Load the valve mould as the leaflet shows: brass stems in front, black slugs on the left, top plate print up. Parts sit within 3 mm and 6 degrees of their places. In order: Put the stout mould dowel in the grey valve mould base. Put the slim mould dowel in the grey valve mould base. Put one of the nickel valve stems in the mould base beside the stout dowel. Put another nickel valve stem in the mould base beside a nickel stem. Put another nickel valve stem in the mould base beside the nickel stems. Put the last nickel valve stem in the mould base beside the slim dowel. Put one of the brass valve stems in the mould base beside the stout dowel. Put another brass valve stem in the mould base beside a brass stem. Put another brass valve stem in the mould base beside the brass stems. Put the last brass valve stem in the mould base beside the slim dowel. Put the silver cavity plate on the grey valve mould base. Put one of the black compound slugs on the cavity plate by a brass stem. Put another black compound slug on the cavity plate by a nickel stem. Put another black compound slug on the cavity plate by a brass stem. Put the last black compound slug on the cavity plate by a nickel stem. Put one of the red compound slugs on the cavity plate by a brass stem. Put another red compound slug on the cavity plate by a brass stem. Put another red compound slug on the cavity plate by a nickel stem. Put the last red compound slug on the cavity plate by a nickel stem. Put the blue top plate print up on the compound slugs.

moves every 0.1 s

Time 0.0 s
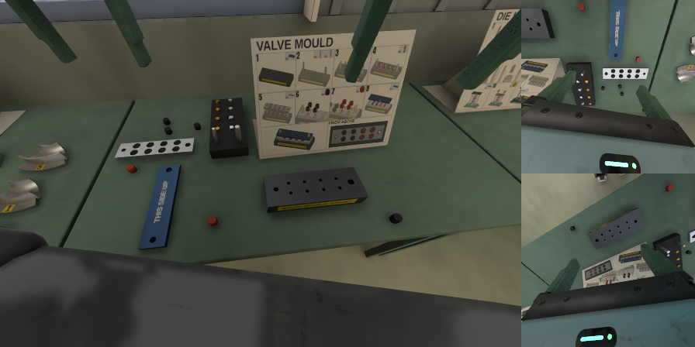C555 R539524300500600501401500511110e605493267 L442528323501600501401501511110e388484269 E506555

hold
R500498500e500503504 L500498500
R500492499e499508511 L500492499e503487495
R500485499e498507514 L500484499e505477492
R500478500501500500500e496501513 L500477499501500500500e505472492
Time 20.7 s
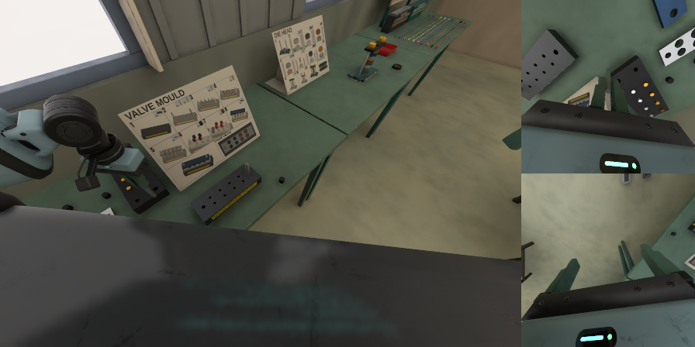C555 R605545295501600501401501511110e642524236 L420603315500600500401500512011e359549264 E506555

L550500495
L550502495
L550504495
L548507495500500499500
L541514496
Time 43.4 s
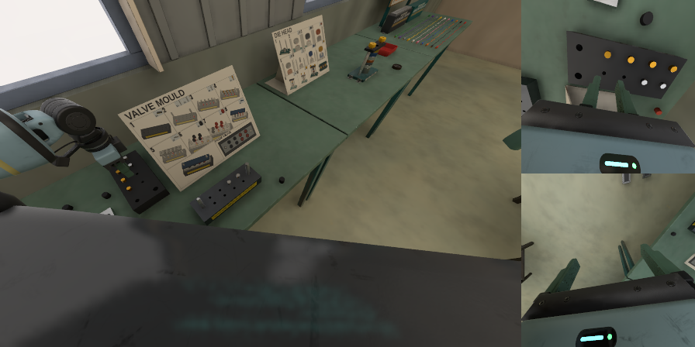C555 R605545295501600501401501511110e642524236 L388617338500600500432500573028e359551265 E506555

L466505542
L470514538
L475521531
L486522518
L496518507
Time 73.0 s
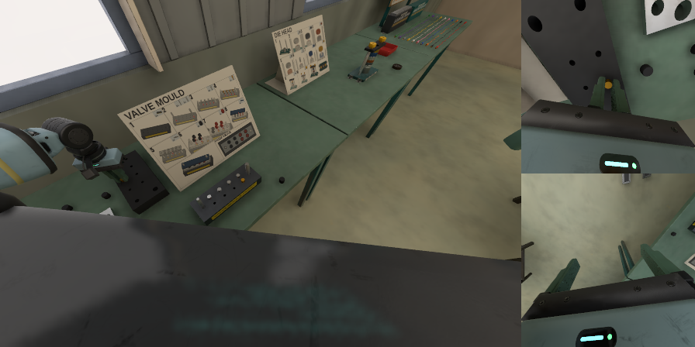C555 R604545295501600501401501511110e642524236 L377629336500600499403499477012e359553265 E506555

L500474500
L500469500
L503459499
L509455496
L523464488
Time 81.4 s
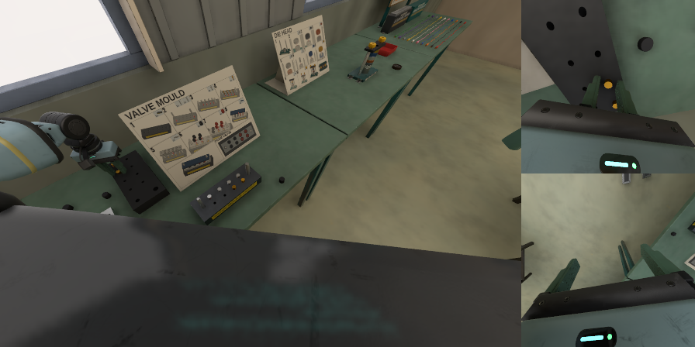C555 R605545295501600501401501511110e642524236 L368632346500600500403500477028e363557271 E506555

L501500500500500500472
hold
L500500500
hold
hold
hold
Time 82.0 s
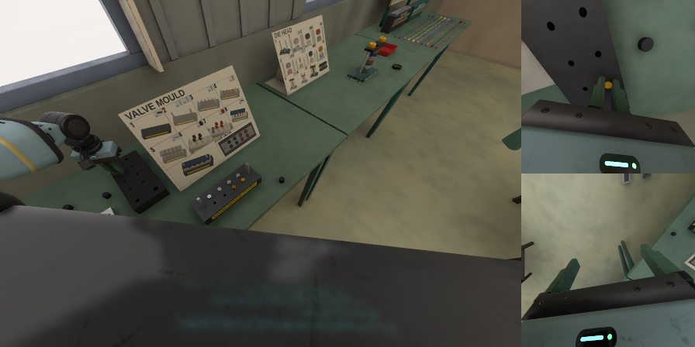C555 R605545295501600501401501511110e642524236 L368632346500600500403500477012e363557271 E506555

L500491500
L500482500
L500474500
L501470498
L508467487
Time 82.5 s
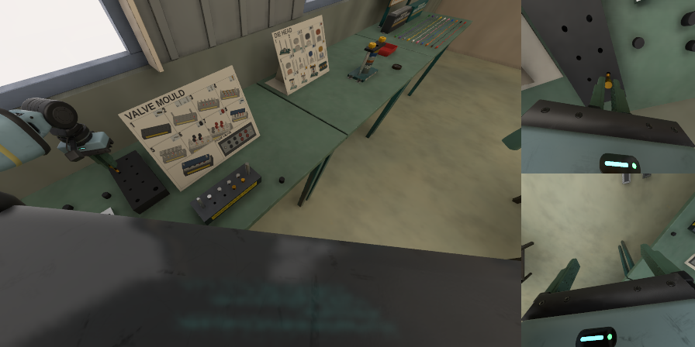C555 R605545295501600501401501511110e642524236 L368620345500600500403500477012e361554269 E506555

L517468474
L524478463
L530490458
L537497460
L543500465
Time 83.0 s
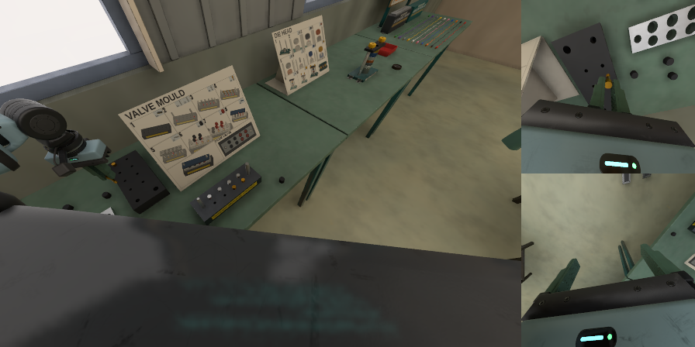C555 R605545295501600501401501511110e642524236 L384612325499600501403499477012e355545255 E506555

L549500474
L553501482
L555501490
L556501495
L556500499e514518535
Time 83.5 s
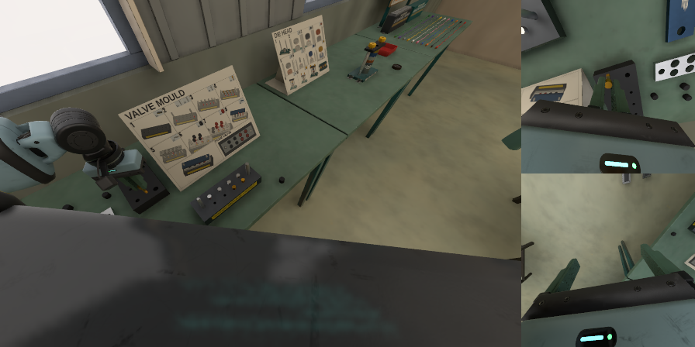C555 R605545295501600501401501511110e642524236 L410612318500600500403500477012e358550262 E506555

L556500501
L556500503
L555500504
L555500504
L556501504500500499500
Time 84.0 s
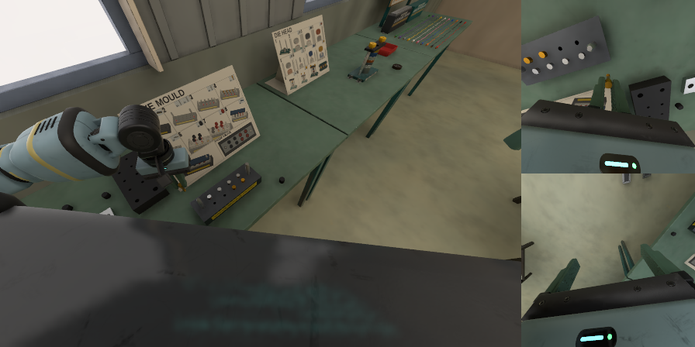C555 R604545295501600501401501511110e642524236 L440612319500600500403500477012e372561284 E506555

L555503505e540515538
L554506505
L548513504
L540520503
L524521501
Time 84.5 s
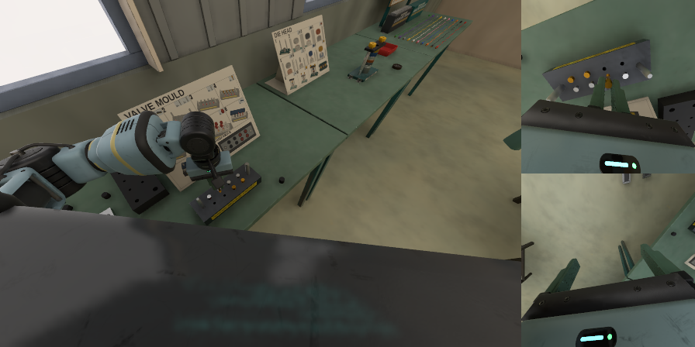C555 R604545295501600501401501511110e642524236 L468618321500600500403500477012e393570300 E506555

L509517500
L501509500
hold
hold
hold
L500503500
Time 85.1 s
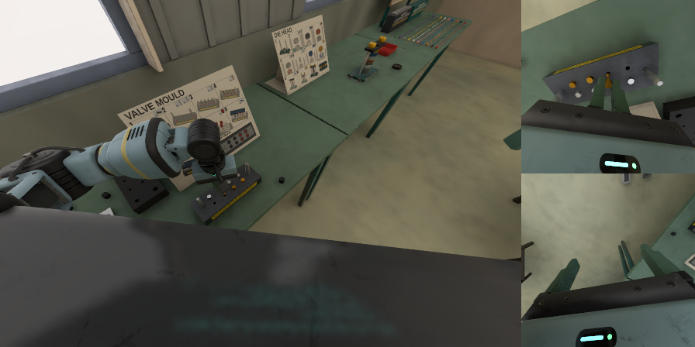C555 R604545295501600501401501511110e642524236 L469622322500600500403500477012e395572300 E506555

L499505500
L499508500
L500509500
L500506500
hold
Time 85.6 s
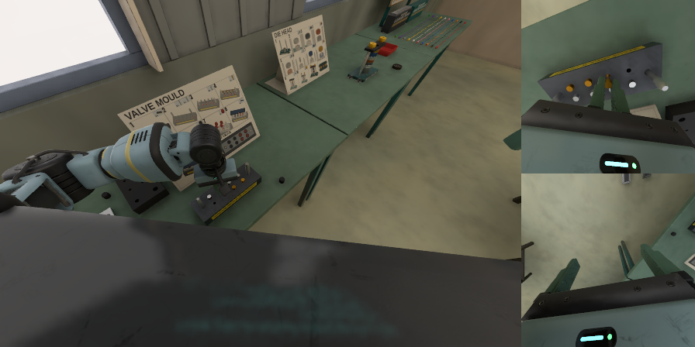C555 R604545295501600501401501511110e642524236 L469625322500600500403500477012e395574299 E506555

hold
hold
L500507500
L500514500501500500500
L500515499
L500511499
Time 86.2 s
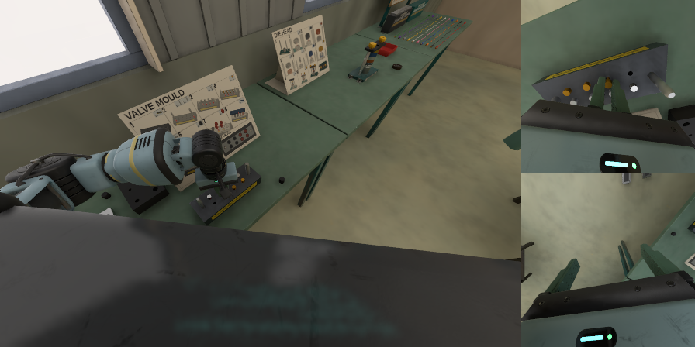C555 R604545295501600501401501511110e642524236 L469629322500600501403500477012e395576298 E506555

L500507500
L500504500500500500510
L500502500500500500509
hold
L500500500
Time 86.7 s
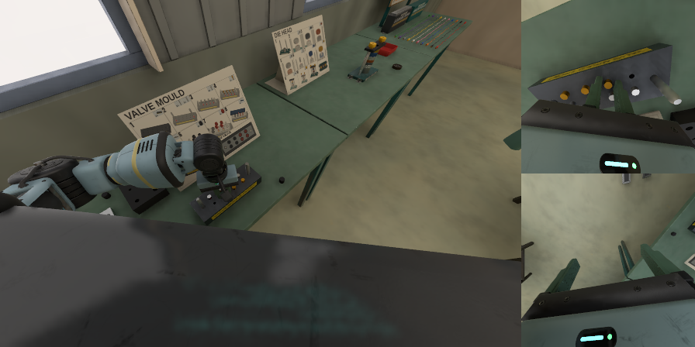C555 R604545295501600501401501511110e642524236 L469632322500600501403501477021e395576298 E506555

hold
hold
L500489500
L497478500e496487504
L482472501
L465473500499500500503
